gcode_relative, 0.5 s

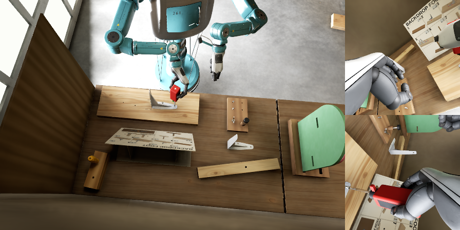R 575 -158 224, 47 -52 -71, 75 66 2, 36, tips 14 20 124, 21 70 125, 4 71 125. L 548 39 284, 2 -3 -100, -99 12 -3, 5, tips 18 -32 106, 18 -62 108, 6 -43 74. Base. Camera 1054 -300 1294, -32 9 -94, 24 97 1

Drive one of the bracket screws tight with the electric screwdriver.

T1 G91 G1 X0.9 Y-0.3 Z-0.8 A0.0 B0.0 C0.0 S21.0
T2 G91 G1 X0.0 Y0.0 Z0.0 A0.0 B0.0 C0.0 S5.7
